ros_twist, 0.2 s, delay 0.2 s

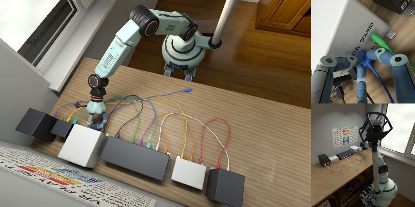R 680 -306 830, 77 1 -64, -64 -1 -77, 15, tips 0 -8 140, 18 6 145, -18 6 145. Base. Camera 796 125 1649, -38 -18 -91, -31 95 -6

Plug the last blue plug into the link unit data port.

twist: {linear: {x: -0.147, y: 0.066, z: 0.094}, angular: {x: -0.01, y: -0.01, z: 0.53}}
gripper: {position: 0.028}
thumb: {thumb_x: 0.000, thumb_y: -0.009, thumb_z: -0.002}
index: {index_x: 0.000, index_y: 0.000, index_z: 0.000}
middle: {middle_x: 0.000, middle_y: 0.000, middle_z: 0.000}
cmd_vel: {linear: {x: 0.000, y: 0.000}, angular: {z: 0.00}}
